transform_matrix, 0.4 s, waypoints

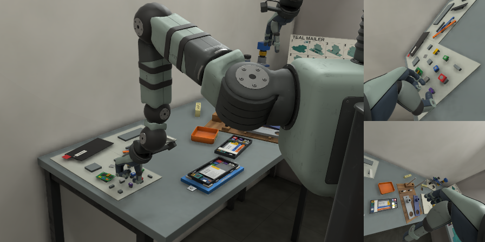R 562 12 403, 0 0 -100, 100 0 0, 81, tips 13 -10 103, 18 89 104, 3 90 105, -11 90 102. L 392 439 25, 0 -1 -100, -67 -74 0, 11, tips 15 -23 91, 14 -56 92, 5 -37 62, -8 -34 55. Base. Camera -569 402 618, 92 -10 -38, -9 -99 5
right matrix: -0.001 1.000 -0.001 0.562 1.000 0.001 -0.003 0.012 -0.003 -0.001 -1.000 0.403; gripper: 0.081; thumb: 0.013 -0.010 0.103; index: 0.018 0.089 0.104; middle: 0.003 0.090 0.105; ring: -0.011 0.090 0.102
left matrix: 0.743 -0.669 0.001 0.392 -0.669 -0.743 -0.006 0.439 0.004 0.004 -1.000 0.025; gripper: 0.011; thumb: 0.015 -0.023 0.091; index: 0.014 -0.056 0.092; middle: 0.005 -0.037 0.062; ring: -0.008 -0.034 0.055
base: 0.000 0.000 0.000

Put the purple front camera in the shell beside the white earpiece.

right matrix: 0.000 1.000 -0.001 0.562 1.000 0.000 -0.001 0.012 -0.001 -0.001 -1.000 0.402
left matrix: 0.744 -0.668 0.000 0.391 -0.668 -0.744 -0.006 0.439 0.004 0.004 -1.000 0.018; thumb: 0.014 -0.023 0.091
